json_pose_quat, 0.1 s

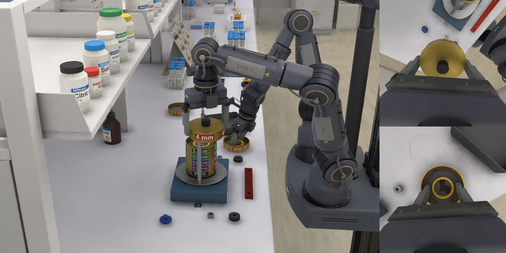R 364 -211 29, 26 -14 -95, -48 -88 0, 66. L 455 304 329, 0 0 -100, -89 -46 0, 106. Base. Camera 366 1584 937, 10 -90 -43, -99 -10 -1
{"right": {"position": [0.364, -0.211, 0.029], "rotation": [0.039, 0.958, -0.243, 0.145], "gripper": 0.066}, "left": {"position": [0.455, 0.304, 0.329], "rotation": [0.001, 0.853, -0.522, -0.002], "gripper": 0.106}, "base": [0.000, 0.000, 0.000]}

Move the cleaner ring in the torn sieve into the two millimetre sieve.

{"right": {"position": [0.364, -0.212, 0.026], "rotation": [0.037, 0.958, -0.243, 0.146]}, "left": {"position": [0.455, 0.304, 0.330], "rotation": [0.001, 0.853, -0.522, -0.001], "gripper": 0.092}}
